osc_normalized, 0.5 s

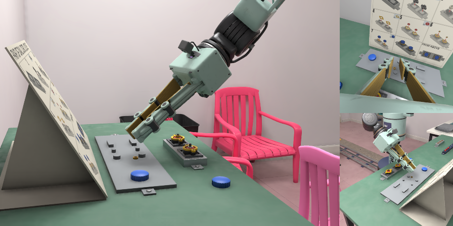R 760 774 76, -16 75 -64, 98 21 0, 24. Camera -75 957 293, 94 -28 -21, -29 -96 2

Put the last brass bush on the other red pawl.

[-0.017, 0.019, -0.123, 0.005, 0.006, 0.039, 0.73]
